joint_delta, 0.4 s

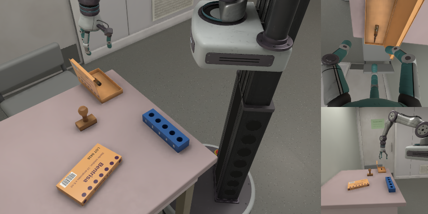R joints 1 51 98 25 -25, 479 -10 1037, 11 0 -99, 91 39 10, 68, tips 0 -57 123, 28 16 123, -28 16 123. Torso joints 831. Camera 184 796 1563, 5 -71 -70, -100 -8 0

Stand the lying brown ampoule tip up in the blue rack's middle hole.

R503665286648388489t500500500i492495500m508495500
